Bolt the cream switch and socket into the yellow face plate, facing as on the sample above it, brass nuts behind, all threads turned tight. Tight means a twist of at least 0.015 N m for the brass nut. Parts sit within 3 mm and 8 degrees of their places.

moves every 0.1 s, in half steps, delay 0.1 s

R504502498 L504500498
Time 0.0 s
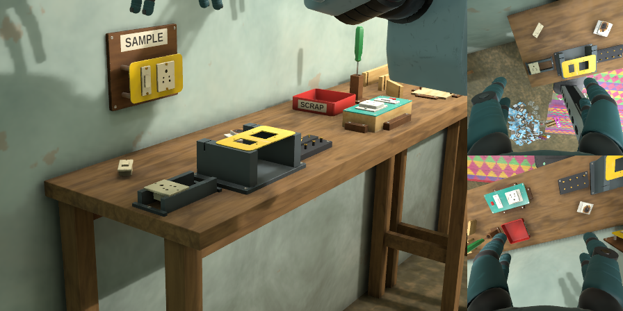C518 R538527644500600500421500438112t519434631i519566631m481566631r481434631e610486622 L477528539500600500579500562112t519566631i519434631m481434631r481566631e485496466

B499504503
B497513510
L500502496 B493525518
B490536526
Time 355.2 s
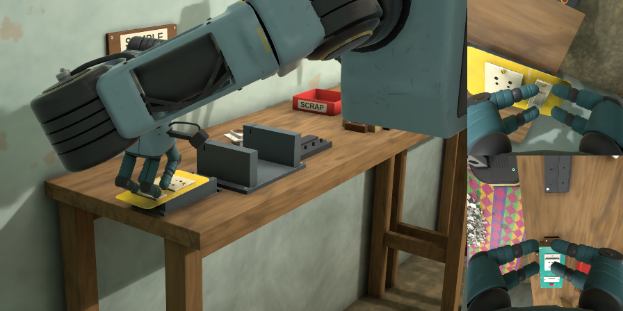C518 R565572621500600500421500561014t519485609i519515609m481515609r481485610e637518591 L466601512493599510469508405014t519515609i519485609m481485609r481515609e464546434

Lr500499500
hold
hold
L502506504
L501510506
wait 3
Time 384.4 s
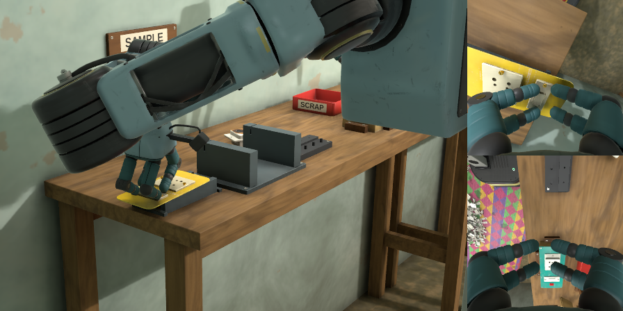C518 R565572621500600500421500561014t519485609i519515609m481515609r481485610e637518590 L466602512493599510469507405012t519514609i519486609m481486609r481515609e464547434

L504502505
Lt500495500i500505500r500495500
Lt500495500i500505500m500505500r500495500
Lt500495500i500505500m500505500r500495500
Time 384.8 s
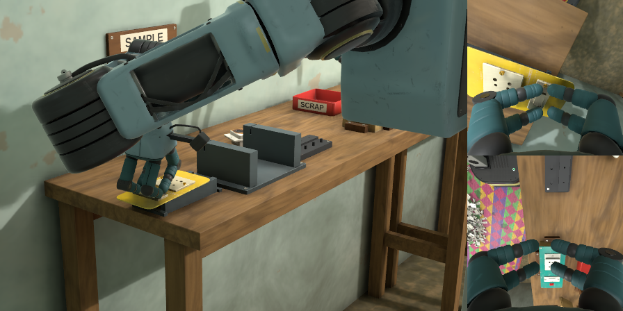C518 R565572621500600500421500561014t519485609i519515609m481515609r481485610e637518590 L466602513493599510469507405003t519509609i519490609m481490609r481510609e464547435

Lt500495500i500505500r500495500
Lt500499499i500503498m500502498r500497498
Lt500499498i500503497m500502497r500497497
L506504504t500497498i500505497m500504497r500496497
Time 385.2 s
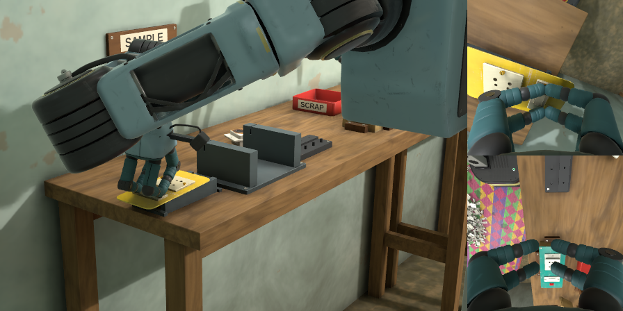C518 R565572621500600500421500561014t519485609i519515609m481515609r481485610e637518590 L466602513493599510469507405000t519507609i519494609m481493608r481506609e464547435

hold
hold
hold
hold
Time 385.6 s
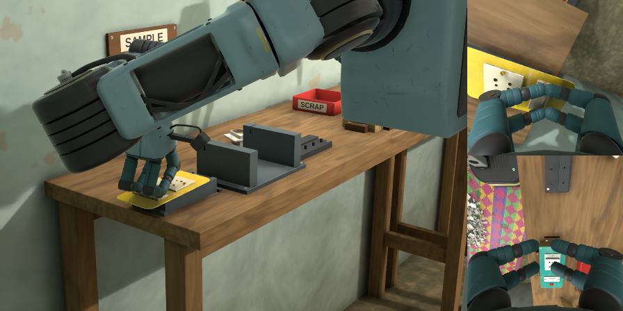C518 R565572621500600500421500561014t519485609i519515609m481515609r481485610e637518590 L467602513493599510469507405000t519506609i519494609m481494608r481506609e464547435

Lt500496498i500505497m500504498r500496497
Li500505496m500505497r500495496
Lt500495497i500506496r500494496
Li500506495m500506496
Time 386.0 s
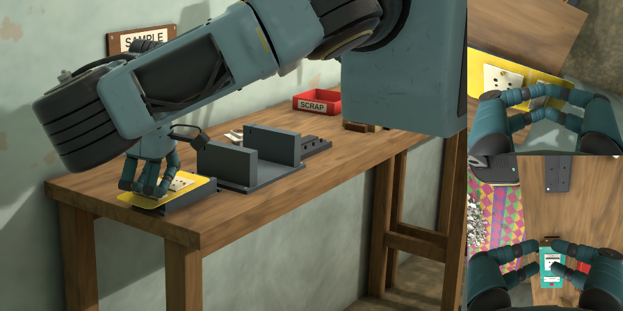C518 R565572621500600500421500561014t519485609i519515609m481515609r481485610e637518590 L467602513493599510469507405000t519506609i519494609m481494608r481506608e464547435

Li500507495r500493496
Lt500494496i500508494m500507495r500493495
hold
Li500509493m500508494r500492494
Lt500493495r500491493
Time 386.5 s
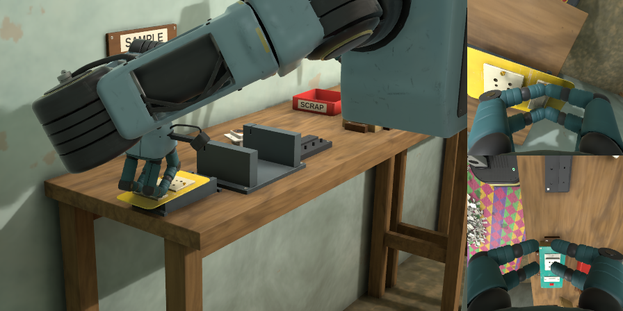C518 R565572621500600500421500561014t519485609i519515609m481515609r481485610e637518590 L467602513493599510469507405000t519506609i519494609m481495608r481505609e464547435

Li500510492m500509494
Lm500509493
Lt500492495i500511491m500510493r500490492
Lt500492494m500510492r500489491
Lt500496497i500506495m500505496r500494496
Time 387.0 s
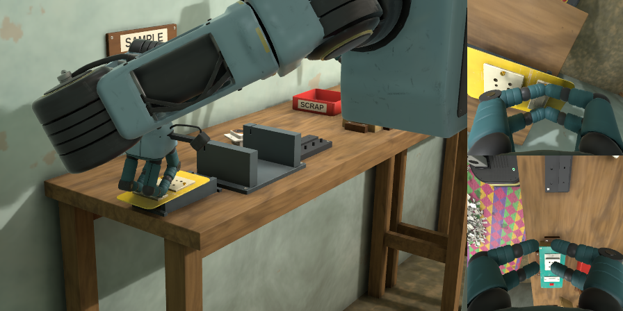C518 R565572621500600500421500561014t519485609i519515609m481515609r481485610e637518590 L467602513493599510469507405000t519506609i519494609m481495608r481505609e464547435

L502502499t500501500i500500499m500499500r500501500
L502500499t500502500i500498500m500498500r500502500
L502494499t500508500i500491500m500492500r500509500
L502492499t500507500i500492500
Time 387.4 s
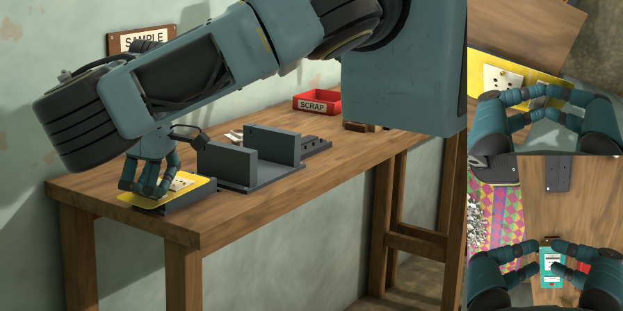C518 R565572621500600500421500561014t519485609i519515609m481515609r481485610e637518590 L467601513493599510469507405004t519511609i519490609m481491608r481510609e464547435

Lm500494500
hold
Lm500498501
hold
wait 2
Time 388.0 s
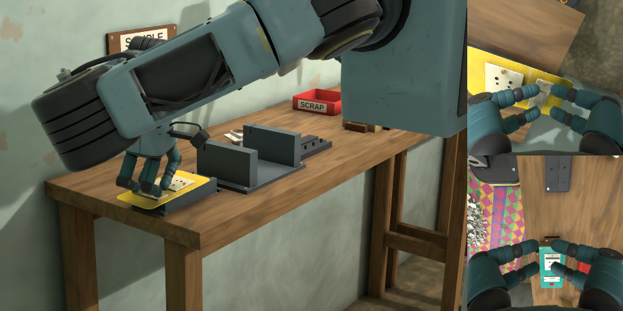C518 R565572621500600500421500561014t519485609i519515609m481515609r481485610e637518590 L466601512493599510469507405013t519514609i519486609m481486609r481515609e464546434

hold
L503506501
L502510504
L502510504
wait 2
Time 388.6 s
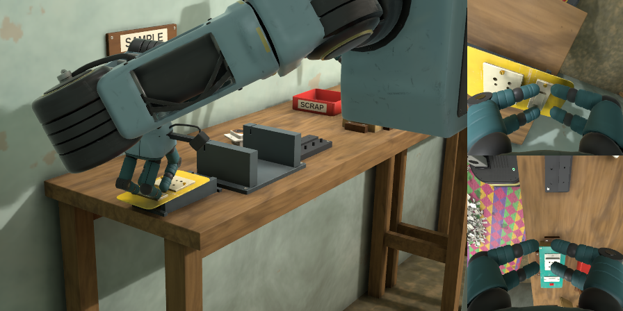C518 R565572621500600500421500561014t519485609i519515609m481515609r481485610e637518590 L466602513493599510469507405013t519514609i519486609m481486609r481515609e464547435

hold
hold
hold
Lt500498500i500502500m500503500r500498500
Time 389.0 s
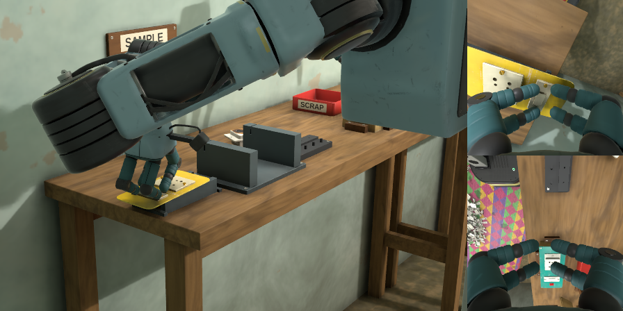C518 R565572621500600500421500561014t519485609i519515609m481515609r481485610e637518590 L466602513493599510469507405012t519514609i519486609m481486609r481515609e464547435

Lt500495500i500505500m500505500r500495500
Lm500505500
Lt500495500i500505500m500505500r500495500
Lt500495500i500505500m500505500r500495500
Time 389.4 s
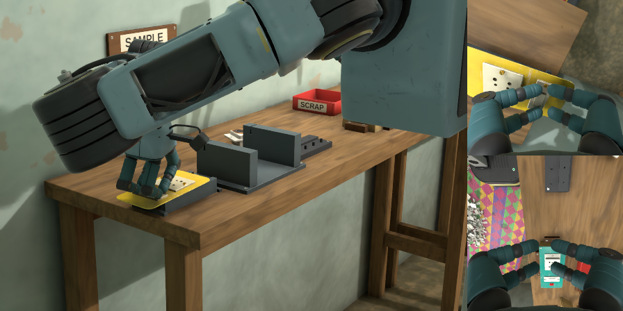C518 R565572621500600500421500561014t519485609i519515609m481515609r481485610e637518590 L466602513493599510469507405003t519509609i519490609m481490609r481510609e464547435

Lt500495500i500505500m500505500r500495500
Li500505500m500504500r500495500
Lt500496497i500506495m500507495r500494495
L505504502t500493493i500512489m500512489r500488489
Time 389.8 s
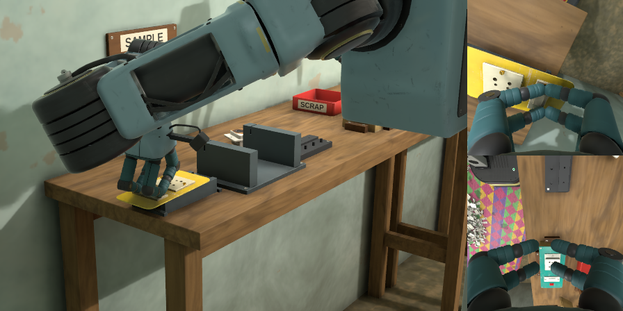C518 R565572621500600500421500561014t519485609i519515609m481515609r481485610e637518590 L466602513493599510469507405000t519506609i519494609m481494609r481506609e464547435

L506504504t500490490i500516484m500516483r500484484
L506504504m500515485r500485486
Lt500489491m500515486
hold
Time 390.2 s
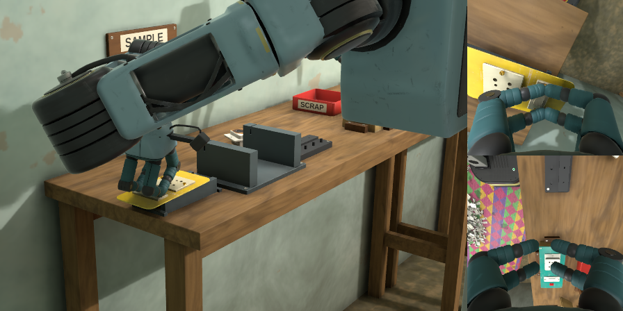C518 R565572621500600500421500561014t519485609i519515609m481515609r481485610e637518590 L466602513493599510469507405000t519506608i519494609m481495608r481505607e464547435

hold
L509502511497548503500
L514502518495596509500
L520502522495634513500
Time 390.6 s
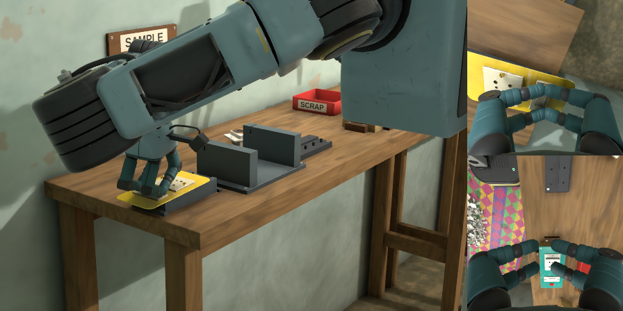C518 R565572621500600500421500561014t519485609i519515609m481515609r481485610e637518590 L467602514493599510443505418000t519506608i519494609m481495608r481505607e464546436

L526502519496650515500
L529502516496656517500
L531502511499656518500
L531502506503656516500
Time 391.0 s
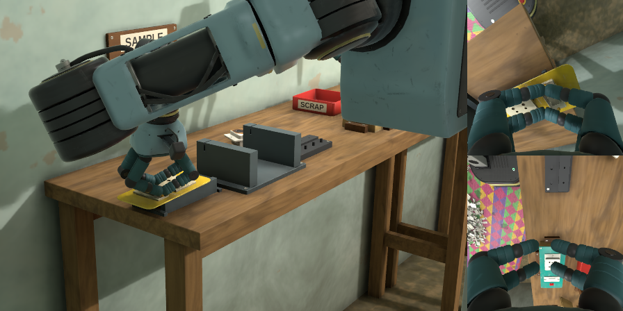C518 R565572621500600500421500561014t519485609i519515609m481515609r481485610e637518590 L470602516494599513402497479000t519506608i519494609m481495608r481505607e463544437

L530502500506658513500e493472459
L528504494507658510500e492468458
L526504491505658507500e494472461
L522504486502658505500
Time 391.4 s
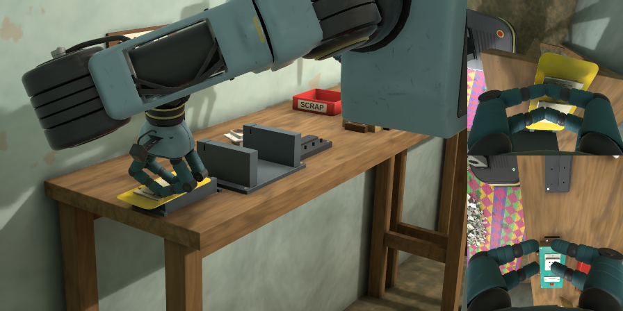C518 R565572621500600500421500561014t519485609i519515609m481515609r481485610e637518590 L475602515502598518421491561000t519506609i519494608m481495608r481505607e461540434

L519504483501658502500
L514504481499658503500
L508504479495658502500
L502504480492658506500
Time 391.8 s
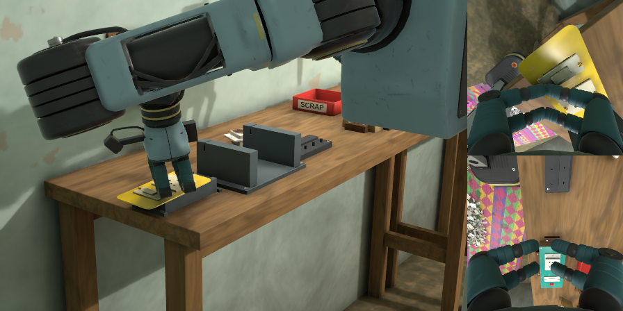C518 R565572621500600500421500561014t519485609i519515609m481515609r481485610e637518590 L477602511513599508507491599000t519506609i519494608m481495608r481505607e461538435

L497504479491658508500
L492504482491658510500
L489502485492650512500
L492502492493610510500
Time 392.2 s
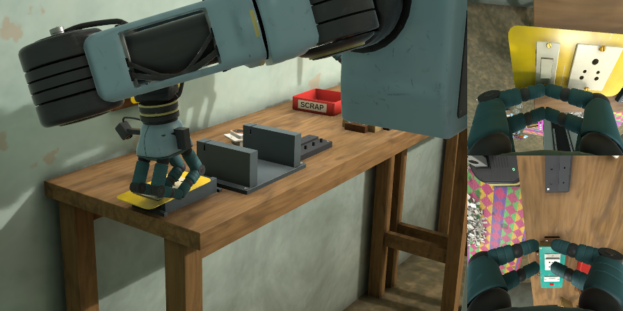C518 R565572621500600500421500561014t519485609i519515609m481515609r481485610e637518590 L475602507509600495573497568000t519506609i519494608m481495608r481505607e460536439

L497502497496564506500
L501502502
hold
hold
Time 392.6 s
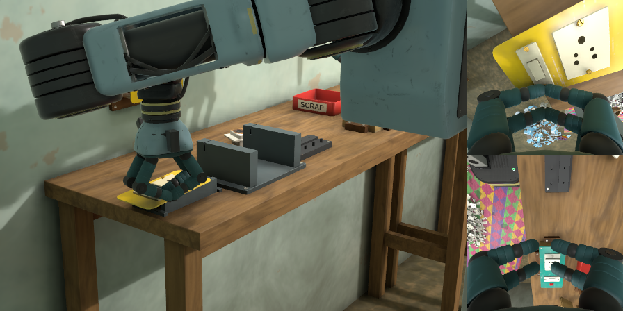C518 R565572621500600500421500561014t519485609i519515609m481515609r481485610e637518590 L474602506504600492589500546000t519505608i519493608m481495608r481505607e460535440

hold
hold
hold
L503502501t500492493i500513490m500512490r500489491
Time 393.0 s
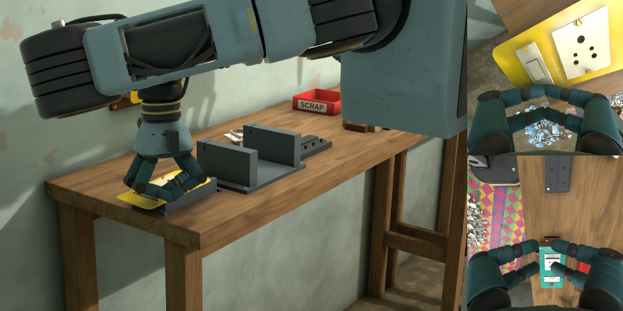C518 R565572621500600500421500561014t519485609i519515609m481515609r481485610e637518590 L474602506504600492589500546000t519505608i519493608m481495608r481505607e460535440

L500500500500498500500t500497498i500505497m500504497r500496497
L503494501499484498500t500501500i500499500m500499500r500501500
L503490503501472497500t500503500i500496500m500497500r500503500
L503490503501474497500t500508500i500493500m500492500r500508500
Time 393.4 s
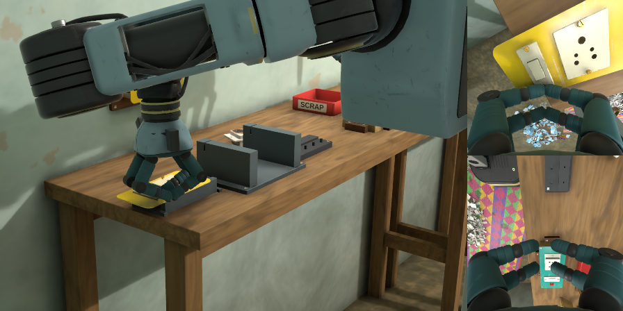C518 R565572622500600500421500561014t519485609i519515609m481515609r481485610e637518590 L474601507506600493585499553000t519507609i519491609m481493608r481507608e460535440

L503496501499482498500t500508500m500493500r500507500
Li500495500r500506501
hold
L503500503500500500500m500498501
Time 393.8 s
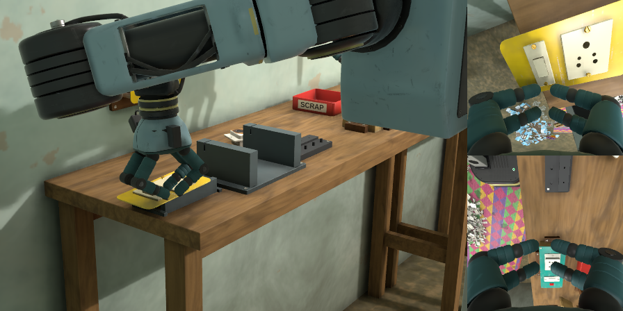C518 R565572621500600500421500561014t519485609i519515609m481515609r481485610e637518590 L474600507507599492582499558013t519514609i519486609m481486609r481514609e460535439

hold
L503500503500494500500e498490475
L507502506503454497500
L512502512505410491500
L514502516506378489500
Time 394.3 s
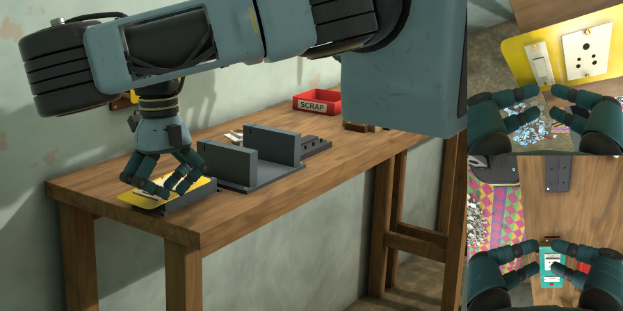C518 R565572621500600500421500561014t519485609i519515609m481515609r481485610e637519590 L475600507510599495568497573013t519515609i519485609m481486609r481514609e460535438

L513500520508362488500
L510500522507356490500
L506500524508354492500
L500500524507354495500
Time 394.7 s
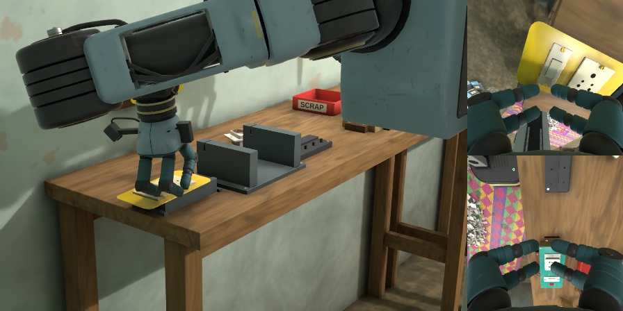C518 R565572621500600500421500561014t519485609i519515609m481515609r481485610e637519590 L476600510514599507508491599013t519515609i519485609m481486609r481514609e461537434

L495500524503354497500
L492502521501352497500e505504476
L488502518498352496500
L485502515498352495500
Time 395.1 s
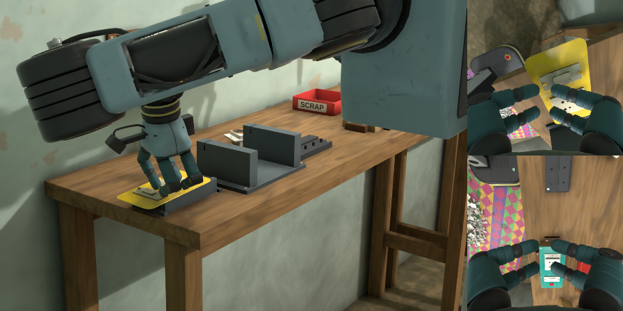C518 R565572621500600500421500561014t519485609i519515609m481515609r481485610e637518590 L474600514503598518426491566013t519515609i519485609m481486609r481514609e461539433

L483502512497354493500
L481502506495354489500
L479502503496354486500
L481502497498352486500
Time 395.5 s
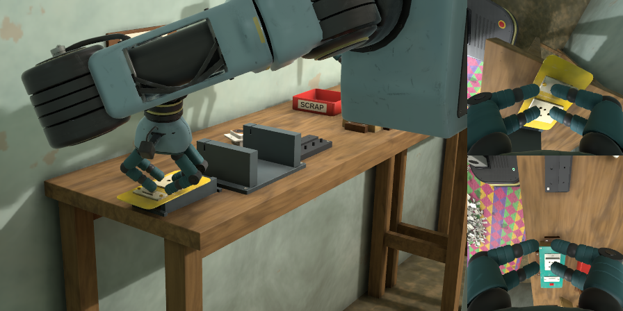C518 R565572621500600500421500561014t519485609i519515609m481515609r481485610e637518590 L471600516496599515400495501013t519515609i519485609m481486609r481514609e462542436

L482502493500352485500e505508476
L484502488504354485500
L487502486505360487500
L492508486504388489500
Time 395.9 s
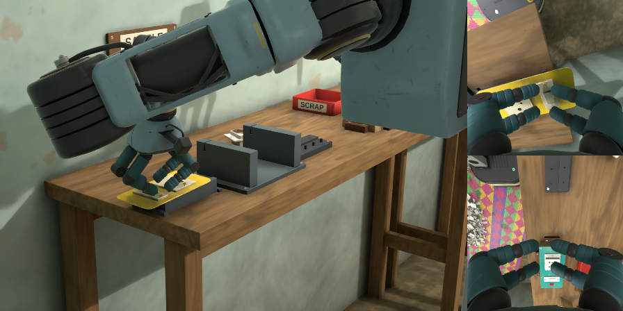C518 R565572621500600500421500561014t519485609i519515609m481515609r481485610e637518590 L467600514494599511438504422013t519515609i519485609m481486609r481514609e463544435

L496512491504420494500
L498512496503456497500
hold
L503504501500492500500
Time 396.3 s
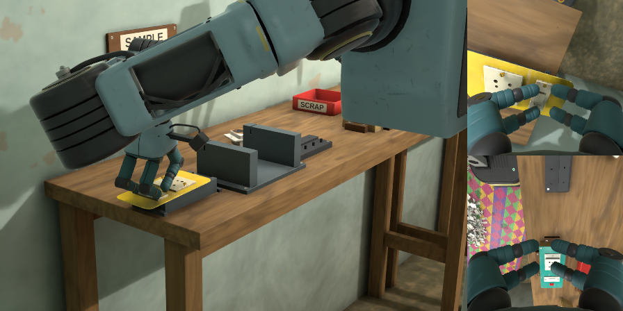C518 R565572621500600500421500561014t519485609i519515609m481515609r481485610e637518590 L466602513493599510467507406013t519515609i519485609m481486609r481514609e464546434

hold
hold
hold
hold
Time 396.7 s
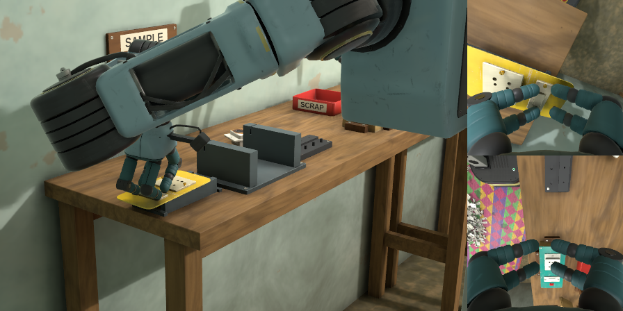C518 R565572621500600500421500561014t519485609i519515609m481515609r481485610e637518590 L466602512493599510469507405013t519515609i519485609m481486609r481514609e464546434

hold
hold
hold
hold
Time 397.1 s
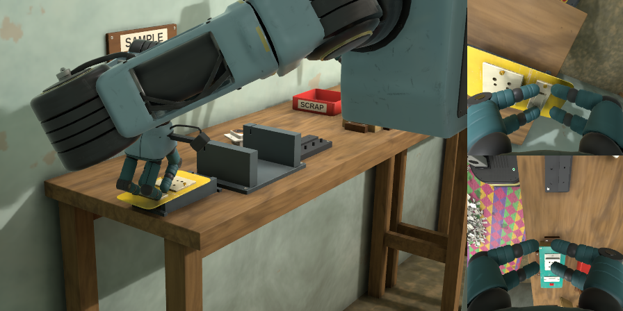C518 R565572621500600500421500561014t519485609i519515609m481515609r481485610e637518590 L466602512493599510469507405013t519515609i519485609m481486609r481514609e464546434

hold
hold
hold
hold
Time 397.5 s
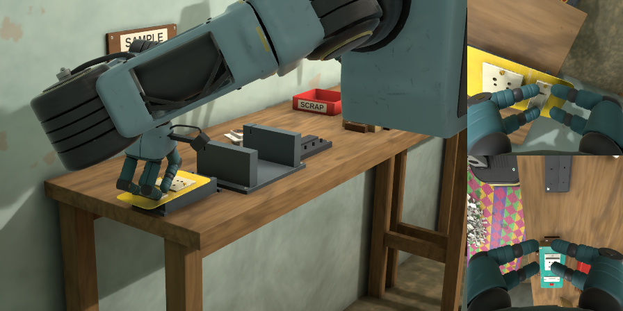C518 R565572621500600500421500561014t519485609i519515609m481515609r481485610e637518590 L466602512493599510469507405013t519515609i519485609m481486609r481514609e464546434

hold
Lt500498501i500502501m500503500r500498501
Lt500495501i500505501m500505500r500495501
Lt500495500i500505500r500495500
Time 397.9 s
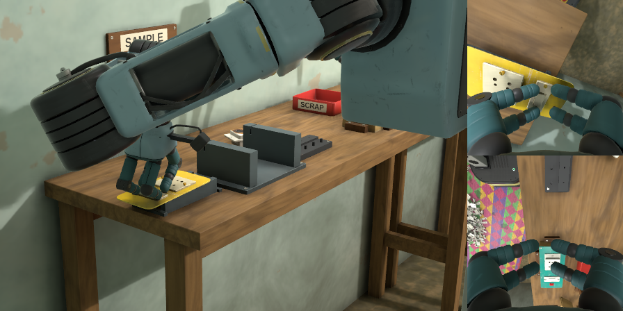C518 R565572621500600500421500561014t519485609i519515609m481515609r481485610e637518590 L466602512493599510469507405011t519514609i519486609m481486609r481513609e464546434

Lt500495500i500505500m500505500r500495500
Lt500495500i500505500m500505500r500495500
Lt500495500i500505500m500505500r500495500
Lt500498500i500503500m500503500r500498500
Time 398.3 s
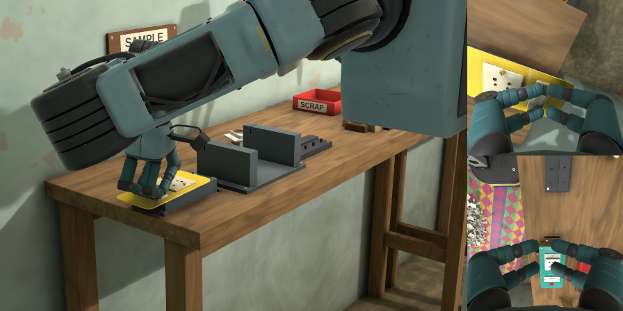C518 R565572621500600500421500561014t519485609i519515609m481515609r481485610e637518590 L466602513493599510469507405000t519507609i519492609m481493609r481507609e464546434

Lt500497497i500506496m500506496r500494496
L503504503t500493494i500511491m500511491r500489491
L504504505t500490492i500515487m500515486r500485486
Li500514488m500514488r500486488
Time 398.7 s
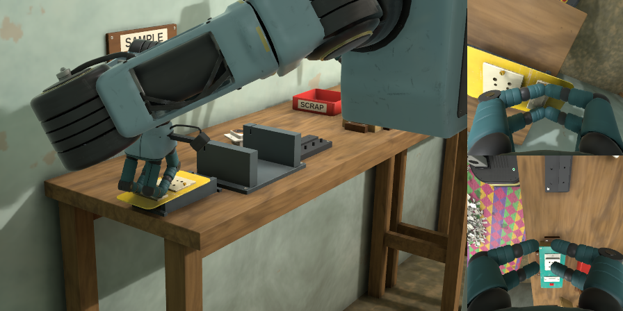C518 R565572621500600500421500561014t519485609i519515609m481515609r481485610e637518590 L466602513493599510469507405000t519506608i519494609m481495608r481505608e464546435

Li500515487m500514488r500486488
Lt500489491i500516485m500515486r500485486
Li500517484m500516485r500484485
hold
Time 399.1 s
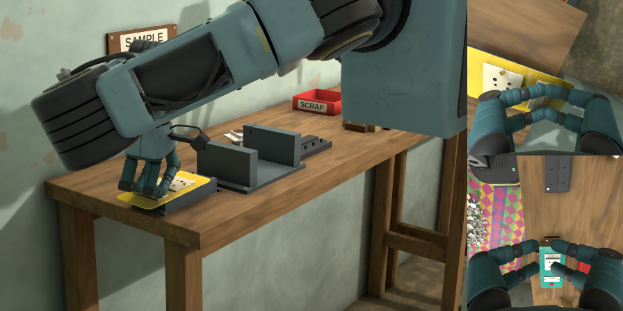C518 R565572621500600500421500561014t519485609i519515609m481515609r481485610e637518590 L466602513493599510469507405000t519506608i519494609m481495608r481505608e464546435

hold
hold
hold
L509502511497548503500
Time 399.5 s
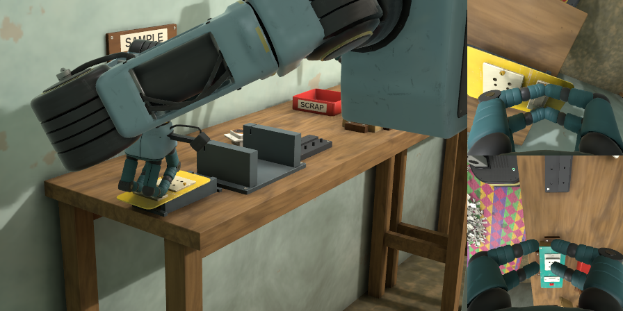C518 R565572621500600500421500561014t519485609i519515609m481515609r481485610e637518590 L466602513493599510469507405000t519506608i519494609m481495608r481505608e464546435

L514502518495598509500
L520502522495634513500
L524502520496650515500
L527502517496656517500
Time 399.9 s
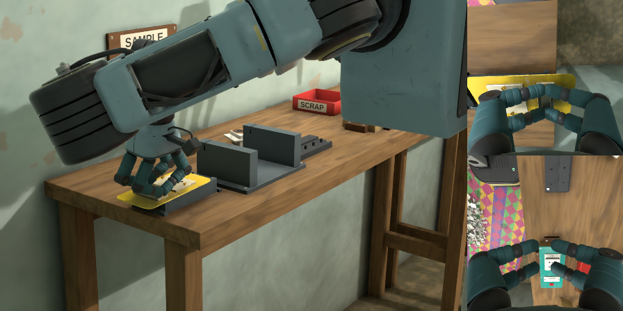C518 R565572621500600500421500561014t519485609i519515609m481515609r481485610e637518590 L469602515494599512414501448000t519506608i519494609m481495608r481505608e463545436

L529502511499658518500
L531502506503658516500
L530502500506658513500e493472459
L528502494507656510500e494470457
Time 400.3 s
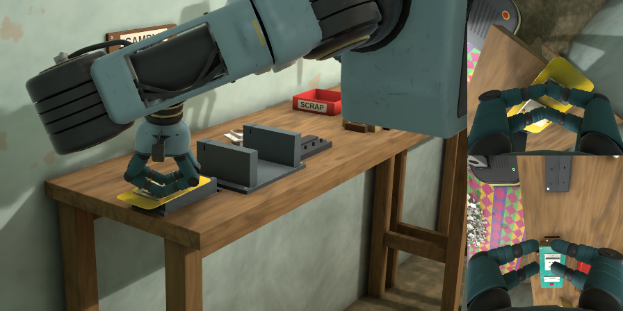C518 R565572621500600500421500561014t519485609i519515609m481515609r481485610e637518590 L472602516497599516403494522000t519506609i519494609m481495608r481505608e462542436

L526502491505656507500
L522504486504656505500
L517504484502658504500
L512504482497658503500
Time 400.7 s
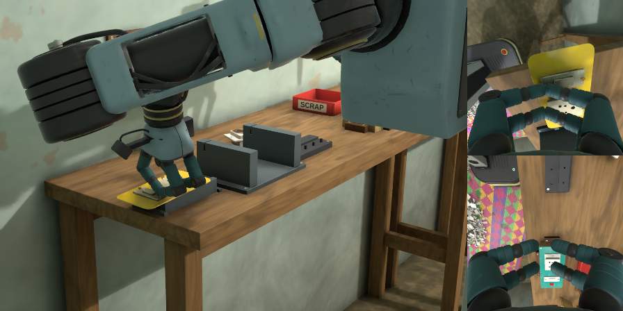C518 R565572621500600500421500561014t519485609i519515609m481515609r481485610e637518590 L476602513508598516454490588000t519506609i519494608m481495608r481505608e461538433

L506504480495658504500
L502504480492658506500
L498504481491658508500
L493504484490658511500
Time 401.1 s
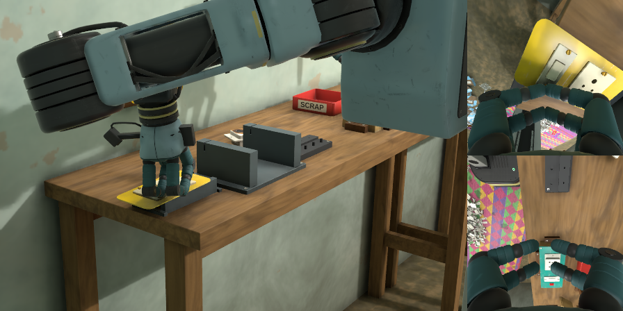C518 R565572621500600500421500561014t519485609i519515609m481515609r481485610e637518590 L476602509512599500548494587000t519506609i519494609m481495608r481505608e460536437

L490504487490650513500
L492502492493610510500e495480498
hold
L501502502
